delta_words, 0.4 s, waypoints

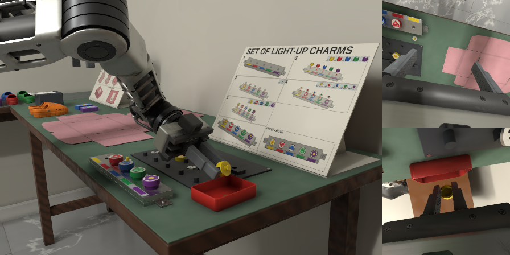R 42 218 618, 64 50 -58, 67 0 75, 22. L -281 30 938, 0 100 0, -55 0 84, 110. Base. Camera 1051, -1 22 98, 100 3 0

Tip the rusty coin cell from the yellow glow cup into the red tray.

R left 17 up 3 away 15 tipaway 13 tipleft 15 close 22 L right 0 B500500500
